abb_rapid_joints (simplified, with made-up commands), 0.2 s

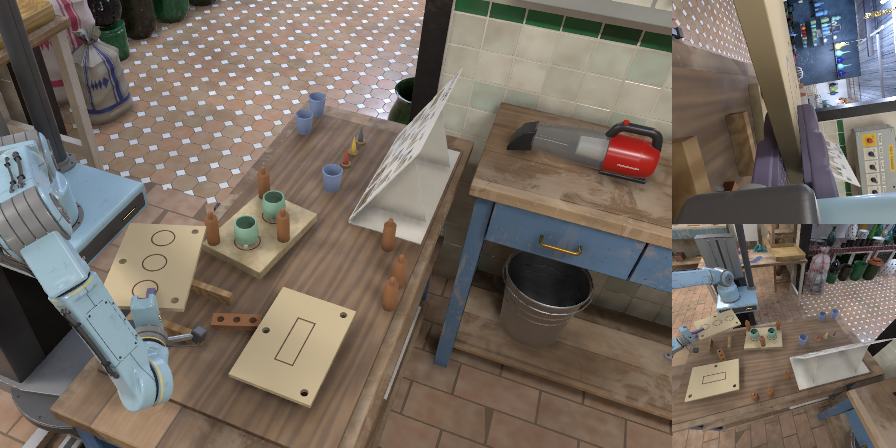R joints 41 65 16 87 -29 141 61, 452 -134 121, -51 86 -2, -1 2 100, 10. Torso joints 514. Base. Camera 1037 -729 1049, -25 69 -68, 93 37 4
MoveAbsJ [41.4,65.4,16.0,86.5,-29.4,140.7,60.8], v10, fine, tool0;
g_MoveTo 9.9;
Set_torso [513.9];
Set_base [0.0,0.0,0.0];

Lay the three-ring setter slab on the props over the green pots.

MoveAbsJ [41.3,63.7,19.1,91.6,-36.9,141.8,58.9], v200, fine, tool0;
g_MoveTo 0.0;
